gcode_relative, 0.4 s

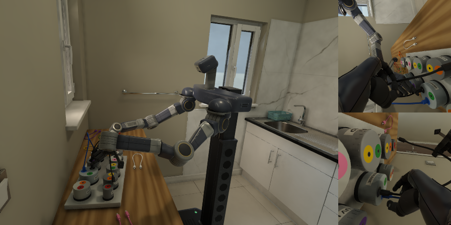R 719 39 952, 78 22 -59, -21 97 8, 14, tips 15 27 124, 15 69 125, 6 44 74, -10 41 65, -21 39 59. L 630 153 1053, 49 -59 -65, 77 64 0, 0, tips 18 -40 107, 19 -53 109, 7 -45 63, -10 -43 56, -22 -42 51. Base. Camera 604 1044 1504, -28 -92 -26, -96 28 6

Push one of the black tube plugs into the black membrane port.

T1 G91 G1 X2.0 Y0.3 Z2.7 A-3.0 B-3.3 C-0.6 S12.2
T1 M100 (index) 0.0 -1.4 0.1
T2 G91 G1 X0.0 Y0.0 Z0.0 A0.0 B0.0 C0.0 S0.5
